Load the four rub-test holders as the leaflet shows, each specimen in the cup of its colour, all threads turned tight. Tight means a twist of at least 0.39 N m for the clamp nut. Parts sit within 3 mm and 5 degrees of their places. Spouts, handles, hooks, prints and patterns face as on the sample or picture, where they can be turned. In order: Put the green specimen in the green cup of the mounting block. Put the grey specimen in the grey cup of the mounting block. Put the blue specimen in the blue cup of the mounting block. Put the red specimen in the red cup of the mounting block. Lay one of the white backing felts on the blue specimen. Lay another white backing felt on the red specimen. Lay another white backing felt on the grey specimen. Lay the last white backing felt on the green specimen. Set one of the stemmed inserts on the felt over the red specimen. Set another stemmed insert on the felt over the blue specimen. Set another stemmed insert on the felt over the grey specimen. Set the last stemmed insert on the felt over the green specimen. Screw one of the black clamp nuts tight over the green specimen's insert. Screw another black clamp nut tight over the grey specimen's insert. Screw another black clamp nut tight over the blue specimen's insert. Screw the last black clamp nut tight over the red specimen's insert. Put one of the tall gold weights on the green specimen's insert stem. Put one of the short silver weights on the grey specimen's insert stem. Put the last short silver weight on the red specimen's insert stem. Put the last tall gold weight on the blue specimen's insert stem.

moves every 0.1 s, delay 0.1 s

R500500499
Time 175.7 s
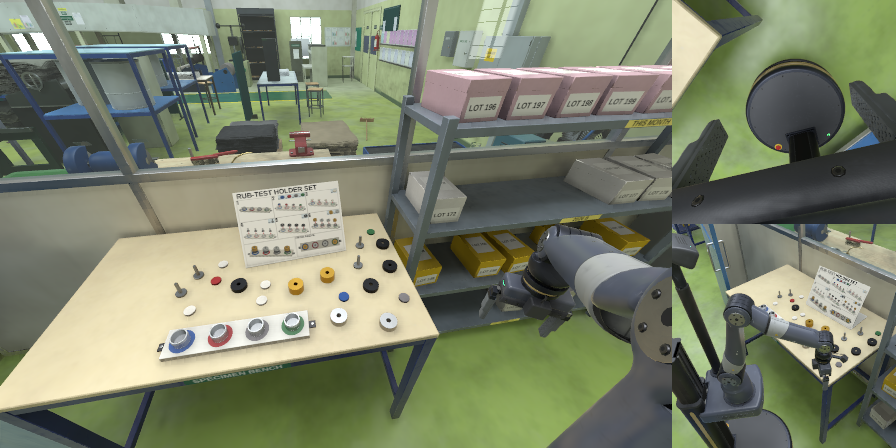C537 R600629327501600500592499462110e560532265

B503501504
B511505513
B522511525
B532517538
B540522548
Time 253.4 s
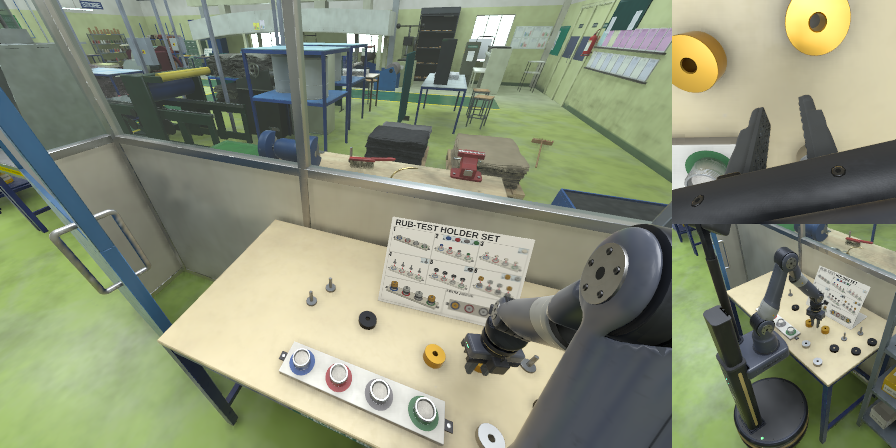C537 R598668323499600500600501495029e571541282

R552500526500490499500
R551499525500490499500
R551499525501490499500
R551499526501490500500
R551499526500490500500
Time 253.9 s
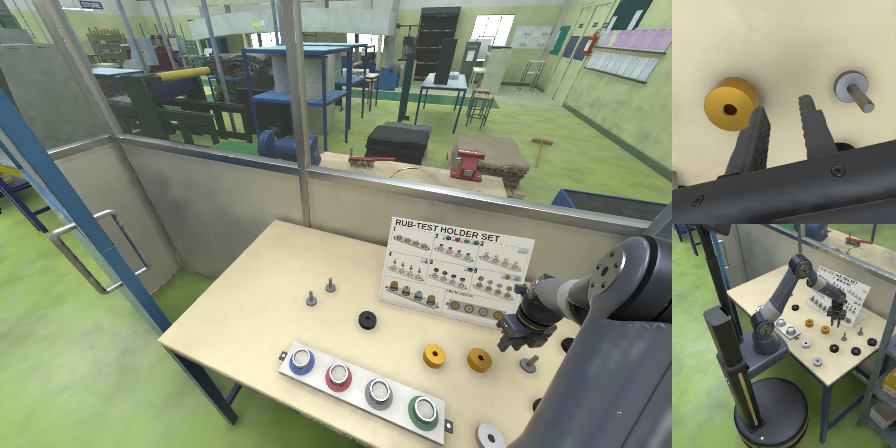C537 R624668336500600500599500512029e586553290

R551500526500489499500
R550499525501489499500
R543499521501490500500
R534499517501491499500
R524499512501492499500
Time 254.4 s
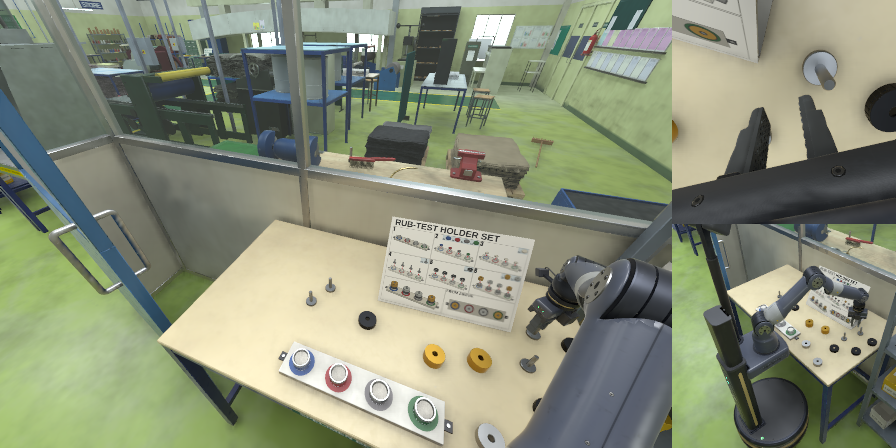C538 R651668349499600500594501533029e599570296

R515498508500494499500
R507499503
hold
R499499499501500500500
hold
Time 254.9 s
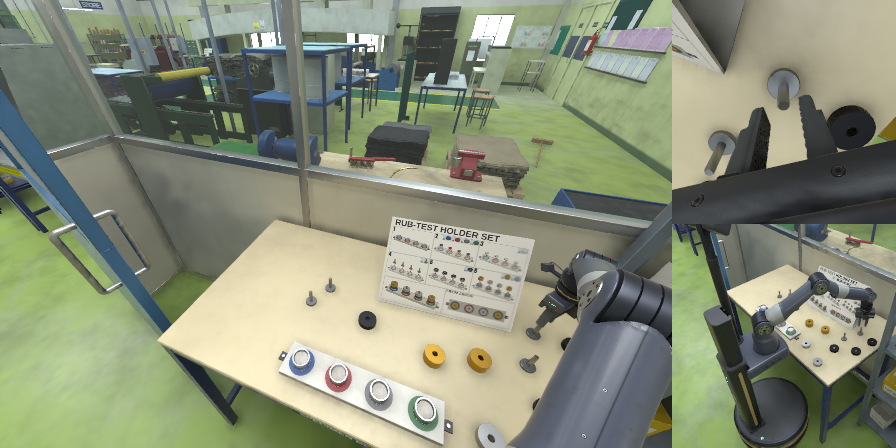C537 R656668351500600500592500538029e601574298

hold
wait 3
R499498499
hold
hold
hold
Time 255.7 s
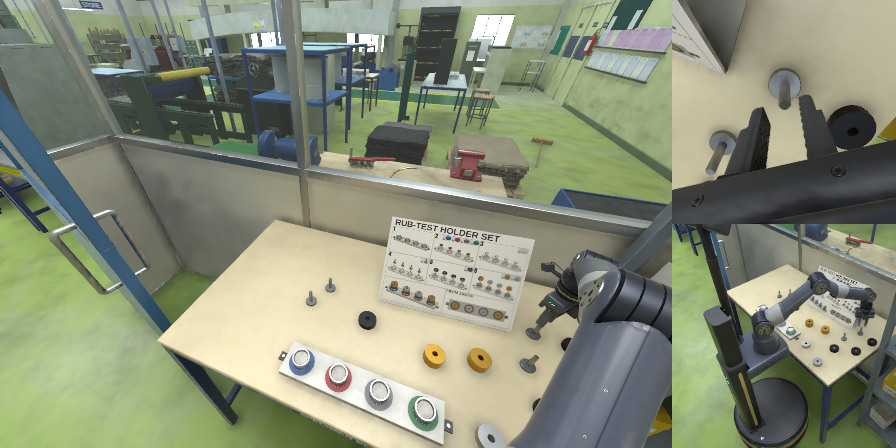C537 R656667351500600500592500538029e601573297

R500505500
R500510500
R500514500
R500515500
R499516499
R499514499
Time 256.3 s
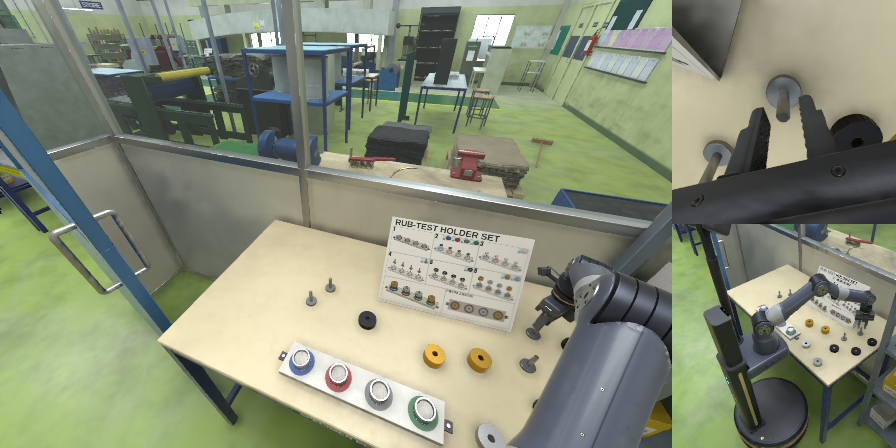C538 R656674351500600500592500538029e602577299

R500510499
R500505499
hold
hold
R500499499500500500479
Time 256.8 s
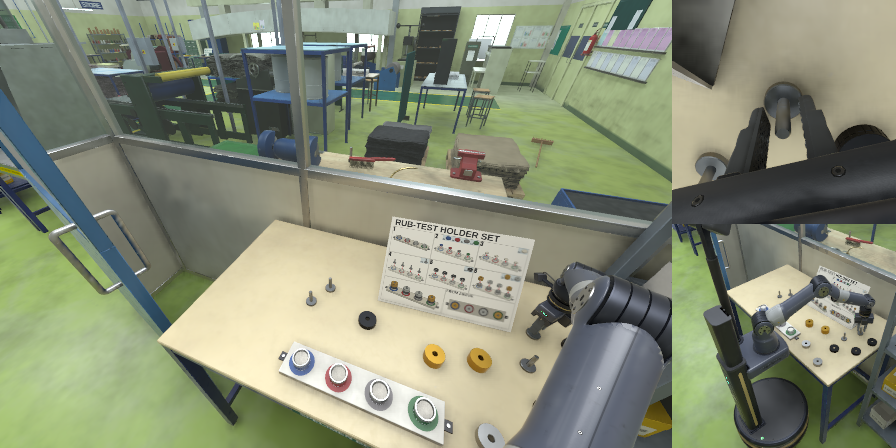C537 R656678351500600500592500538029e603579300

hold
hold
R499499500
hold
hold
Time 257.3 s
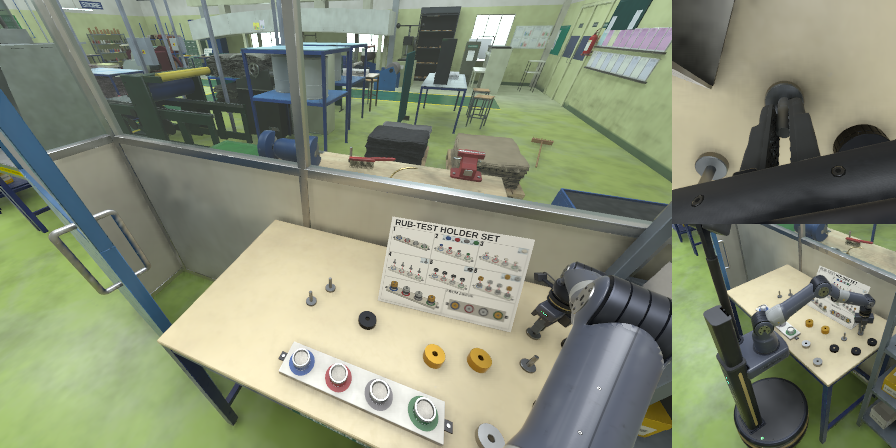C537 R656678351500600500592500538011e603579300

R499499499500500500496
hold
hold
R500499499
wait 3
R497489499500502500500
R491479498500504500500
R476477495500506500500
R461481491500507500500
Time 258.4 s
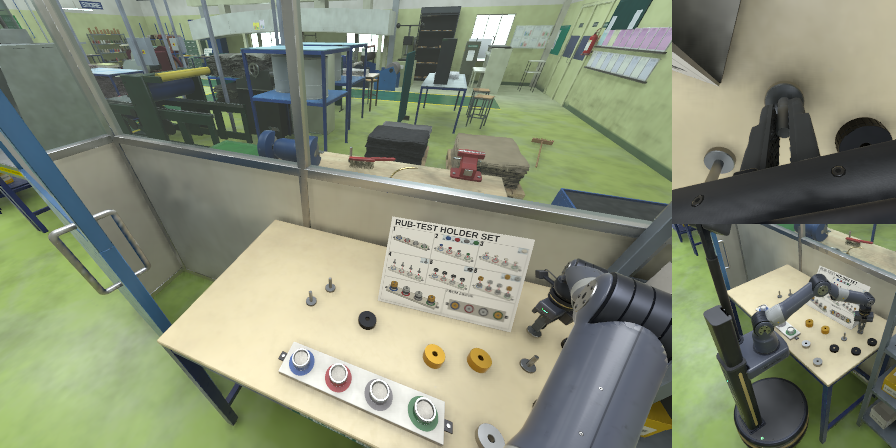C538 R651672350500600500594500533011e599572298

R449486489500507500500
R443490488500508500500
R440493488499508500500
R440495487499508500500
R441496487500508501500
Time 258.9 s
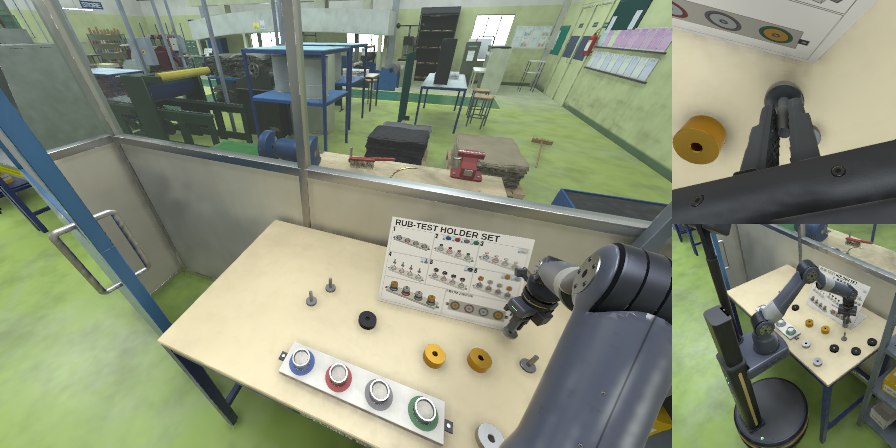C537 R624667346501600500598499520011e582554294

R441495487500508501500
R440495487500508501500
R441495488500508500500
R440495488500508500500
R441495488500507501500
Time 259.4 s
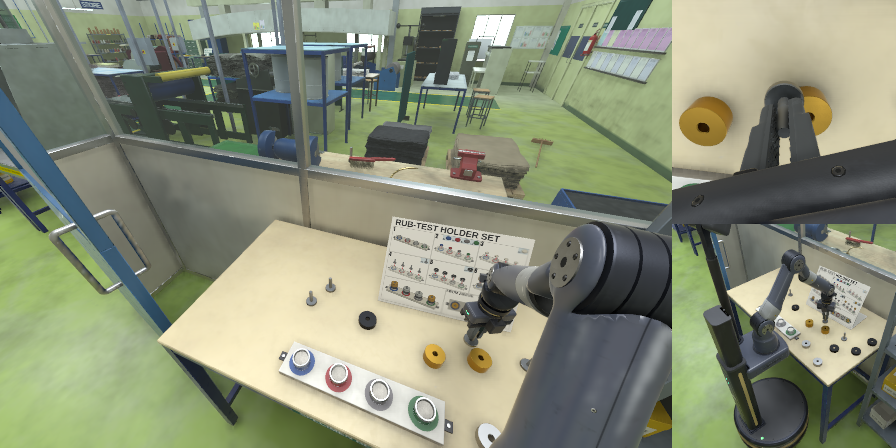C537 R591666340501600500600499505011e565543289

R441496487500508501500
R442496487500508500500
R440495488500508500500
R440495488500508501500
R441496488500507501500
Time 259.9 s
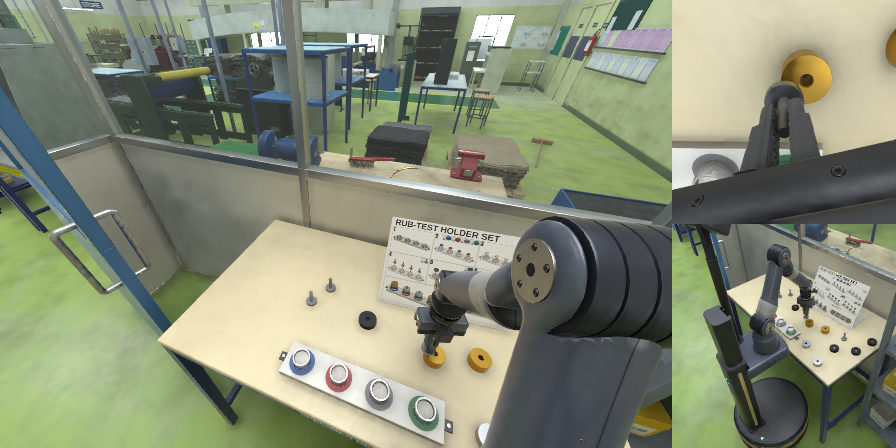C537 R558664334501600500599499490011e549538283

R441496488500507501500
R441496488500508501500
R441496488499508501500
R441496489499508500500
R442496489500508500500
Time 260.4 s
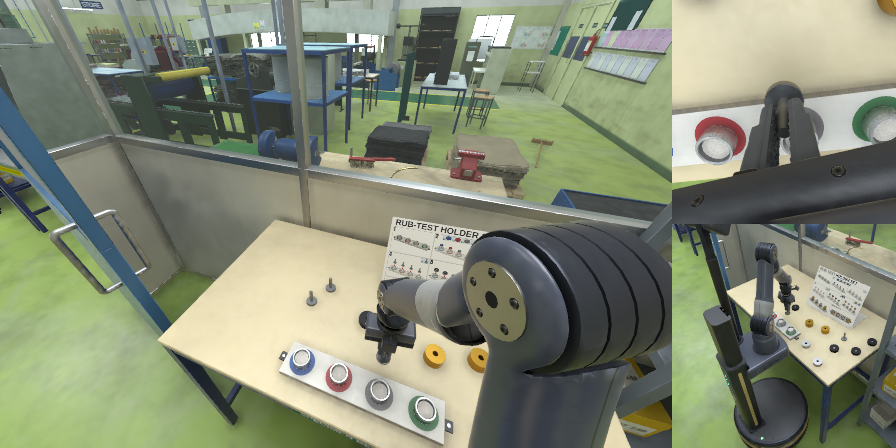C537 R525662328500600500597499475011e535536279

R451498490500508501500
R460501492500507501500
R474504496500506501500
R486506498500504501500
hold
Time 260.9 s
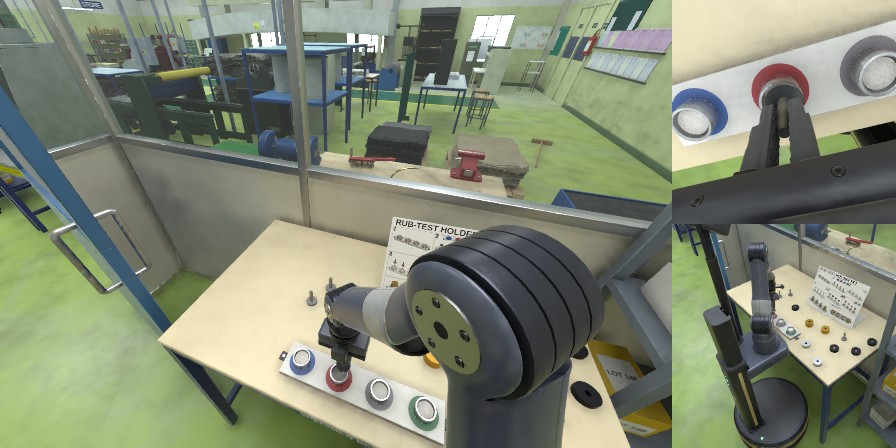C537 R504663324500600500593500463011e527538279

R499501500500501500500
hold
R501499500
hold
hold
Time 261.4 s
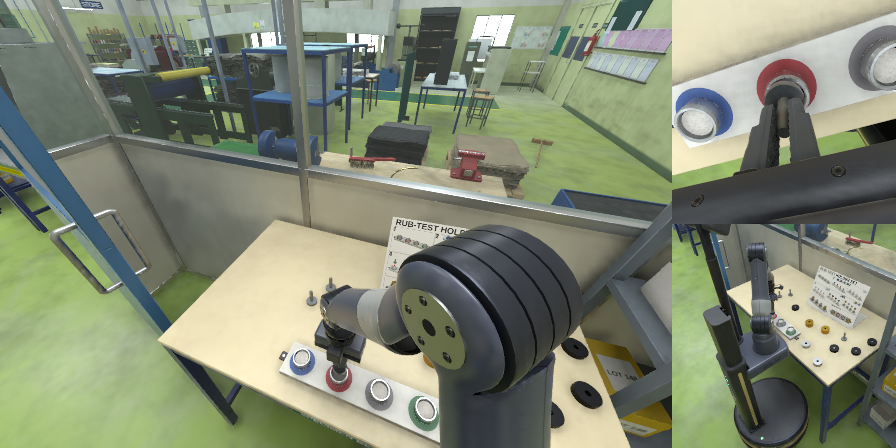C537 R503664324500600500592500461011e526538279

hold
R502499500
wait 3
R500501496
R499504493
R499505494
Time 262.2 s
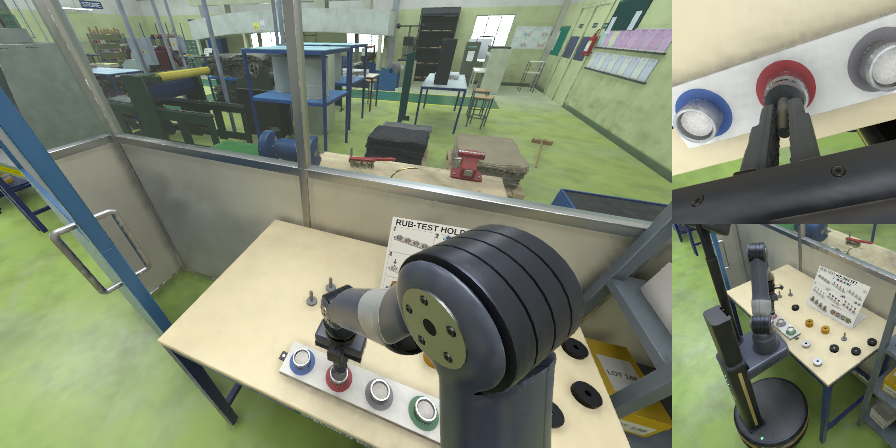C537 R503664324500600500592500461011e526538279

R500504497
R501504499
R501504500
R501505500
R501505499
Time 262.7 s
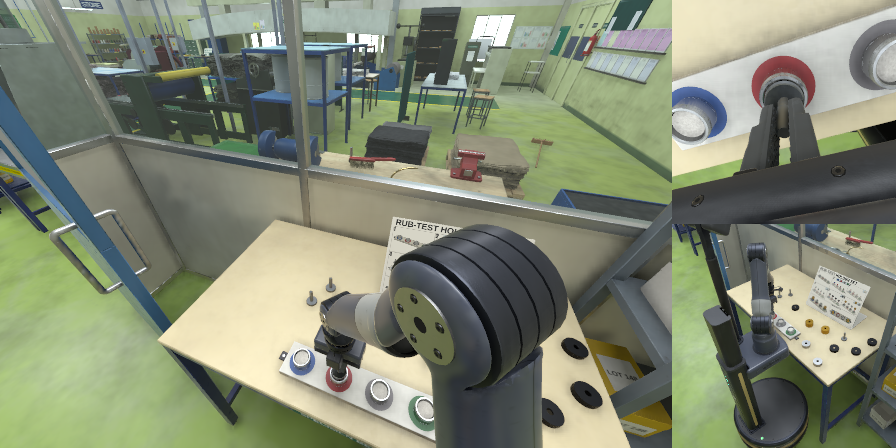C537 R503667323500600500592500462011e525539281

R501503499
hold
hold
R501500500500500500517
hold
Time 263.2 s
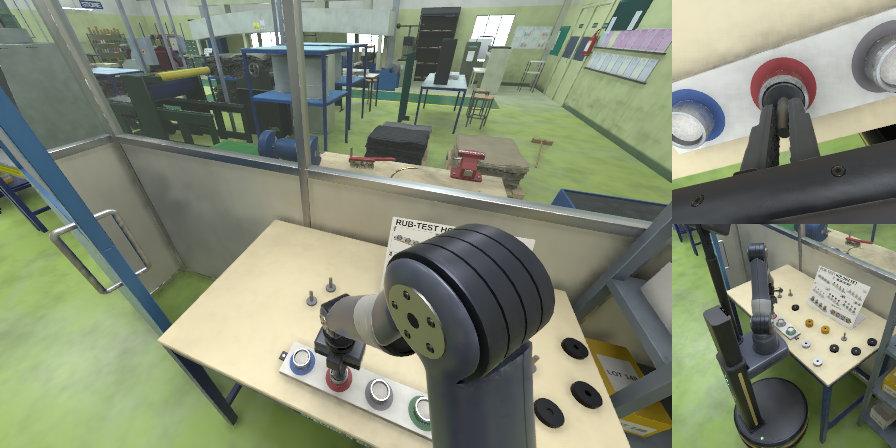C537 R503669323500600500592500462017e524540282

hold
R501499499
R501497499
R501488499
R500477500
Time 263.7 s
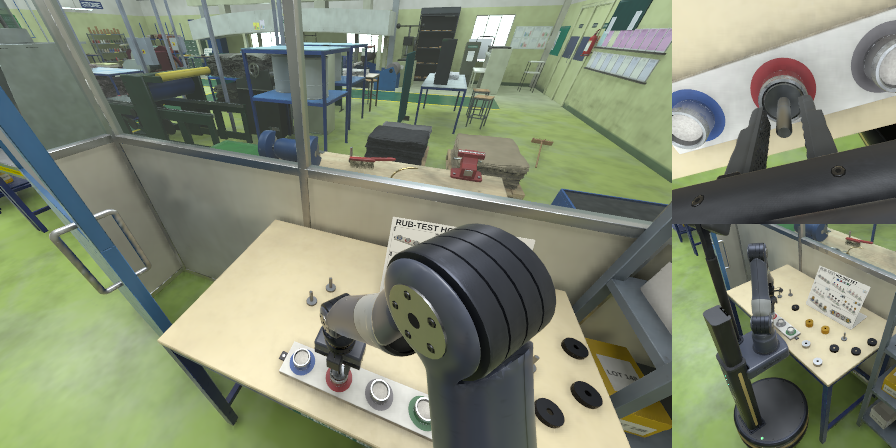C537 R503666322500600500592500462028e525539280

R499466505
R496462513
R490482529
R484505545
R481517553
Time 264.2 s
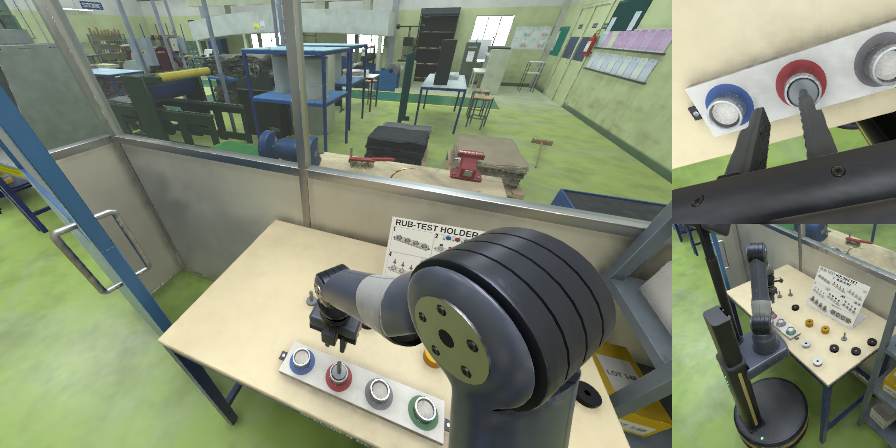C537 R498656338500600499592500462028e526539281

R480517555
R480515555
R479513556
R479512556
R479511554
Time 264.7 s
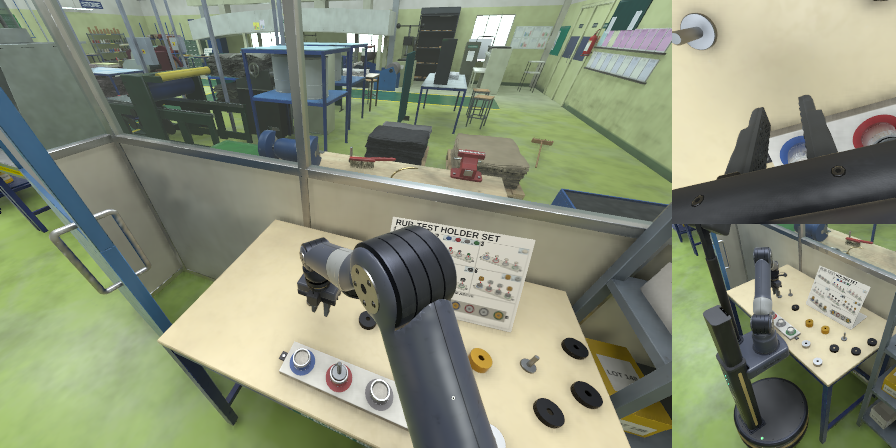C538 R488663366501600499592499461028e517558303

R482510547
R486508537
R491505526
R494503516
R497500507
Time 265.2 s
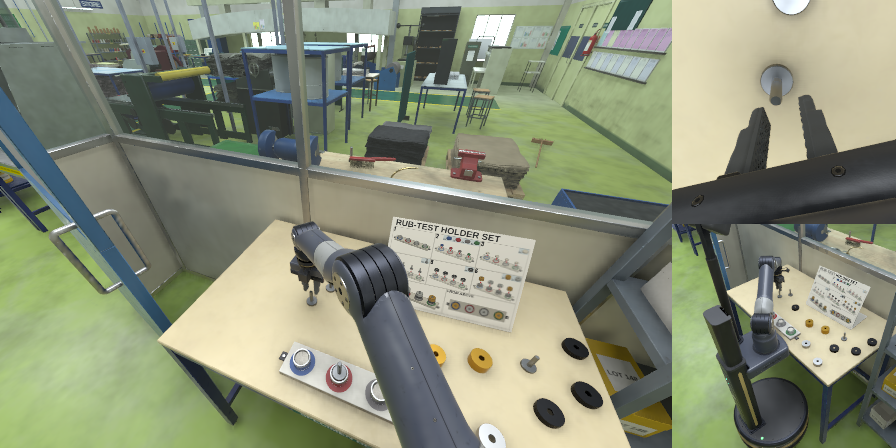C538 R481667385500600499592499461028e513575314

hold
hold
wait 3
R500499498
hold
hold
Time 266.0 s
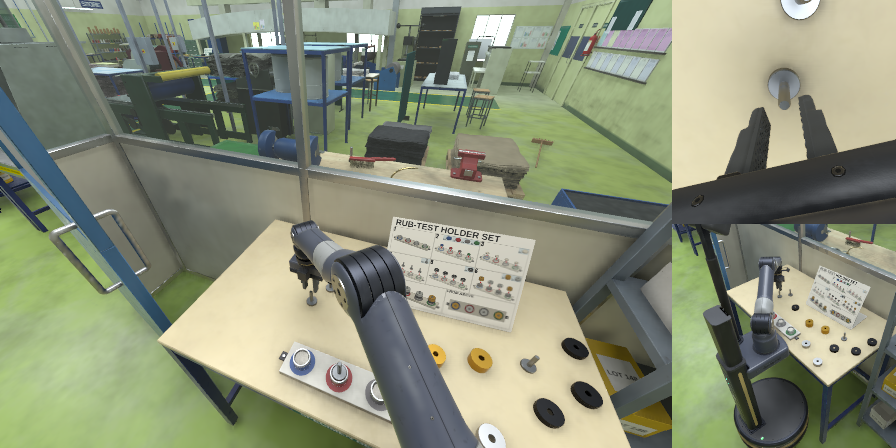C538 R481667385500600500592500461028e512575314

hold
R502505499
R502510500
R502514500
R501514500
R501515499
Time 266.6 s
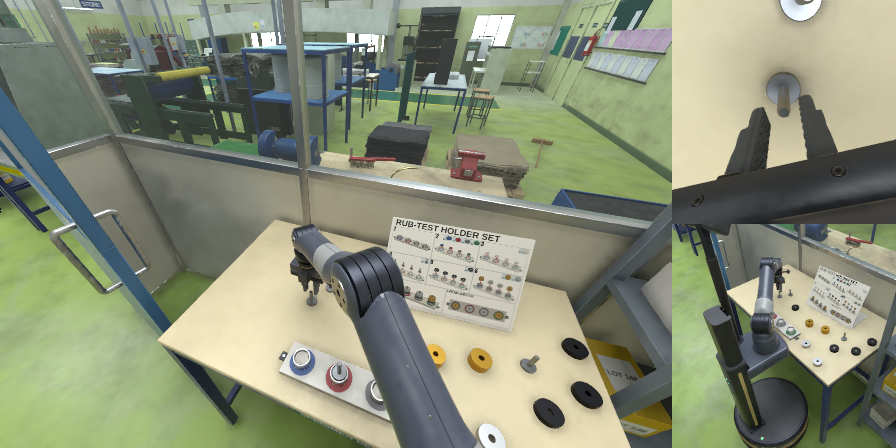C538 R481672385500600500592500461028e512578316

R500514498
R500510498
R501505499
hold
hold
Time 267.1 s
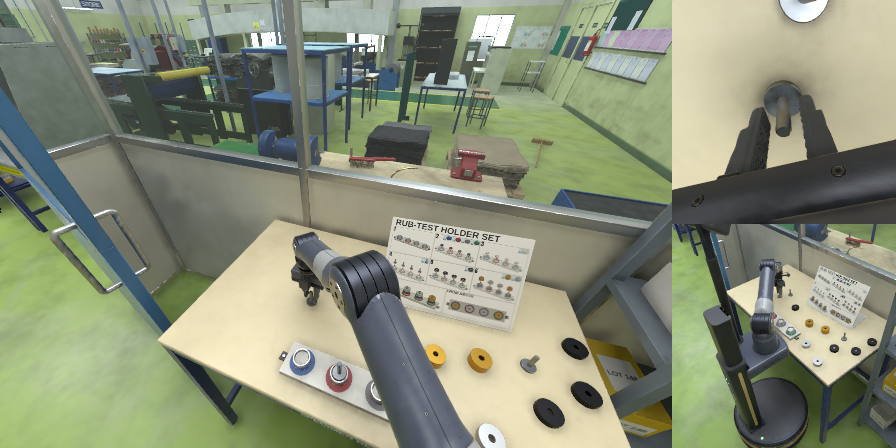C538 R481678385500600500592500461028e511580317

R500499499500500500479
hold
hold
hold
hold
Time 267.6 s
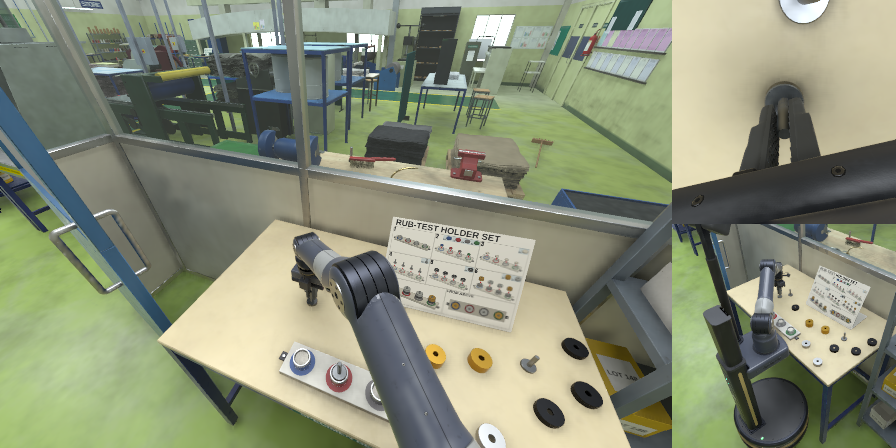C538 R481678385500600499592499461012e511581317

hold
R501499499501500500495
hold
hold
R500493490
R499487480
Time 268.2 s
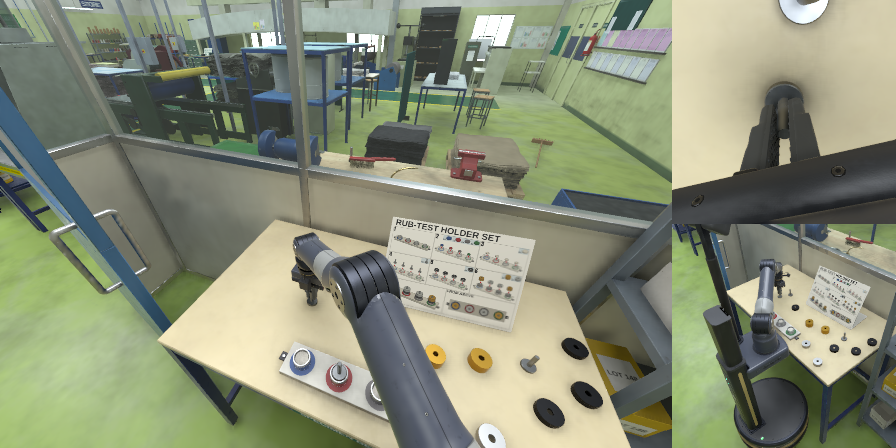C538 R481677383500600500592500461011e511578316

R499483468
R499482457
R498480448
R498480442
R499481441
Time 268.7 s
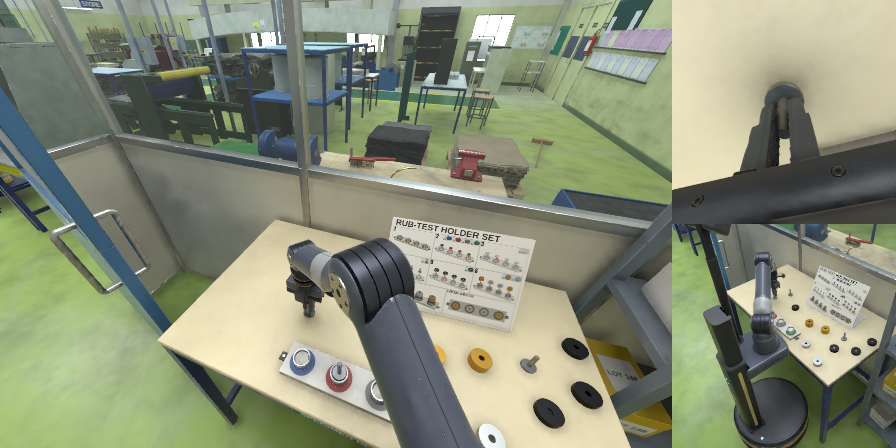C538 R479668360500600501592500461011e512558301

R499482442
R499485450499500500500
R499490459
R500497474
R500502485
